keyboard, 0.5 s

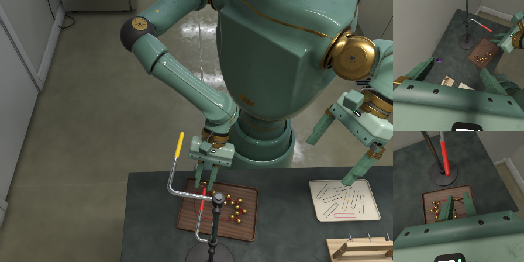R 21 839 422, -19 80 -57, -98 -11 18, 24. L 267 597 357, -43 83 -37, -31 25 92, 110. Camera 1002, 0 82 58, 100 0 0

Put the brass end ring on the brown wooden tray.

R> a12 f82 w18 k1 q1 l5 x6
